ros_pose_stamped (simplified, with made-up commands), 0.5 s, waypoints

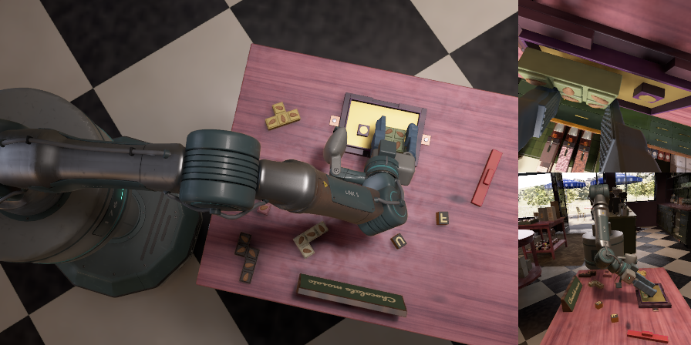R 674 319 49, -5 81 -58, -100 -7 -1, 48. Base. Camera 513 -49 1272, -5 16 -99, 96 28 -1
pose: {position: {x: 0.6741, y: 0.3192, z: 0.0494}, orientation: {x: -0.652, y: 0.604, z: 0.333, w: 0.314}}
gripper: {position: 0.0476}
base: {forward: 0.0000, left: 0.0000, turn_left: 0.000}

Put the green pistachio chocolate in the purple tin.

pose: {position: {x: 0.6752, y: 0.3180, z: 0.0385}, orientation: {x: -0.650, y: 0.605, z: 0.329, w: 0.320}}
gripper: {position: 0.0430}
base: {forward: 0.0001, left: 0.0000, turn_left: 0.000}
